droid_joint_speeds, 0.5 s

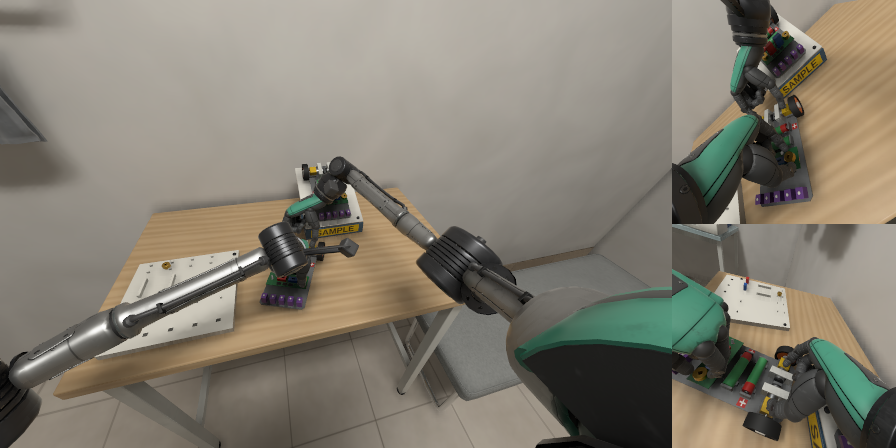R joints 60 24 -36 55 82 -83 -41, 581 -150 901, -29 17 -94, 51 86 0, 36, tips 16 11 124, 15 82 125, 6 43 75, -10 40 66, -21 39 59. L joints 69 11 -81 96 31 -80 67, 465 -121 903, 0 -2 -100, -96 29 0, 8, tips 15 -30 125, 15 -64 125, 7 -43 71, -10 -40 63, -21 -39 57. Torso joints 280. Base. Head -24 34. Camera 117 -36 1346, 70 -34 -63, -41 -91 4

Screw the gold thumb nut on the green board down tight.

[0.00, 0.00, 0.00, 0.01, 0.00, 0.00, 0.01, 0.65, 0.000, 0.000, 0.000, 0.000, 0.000, 0.000, 0.000, 0.000, 0.000, 0.000, 0.000, 0.000, 0.000, 0.000, 0.000, 0.02, 0.02, -0.01, 0.02, 0.02, 0.02, -0.03, 1.00, 0.001, -0.022, -0.005, 0.002, 0.017, -0.004, 0.000, 0.001, -0.007, 0.000, -0.001, -0.007, -0.001, -0.001, -0.006, -0.002, 0.000, 0.000, 0.000, 0.00, 0.00]
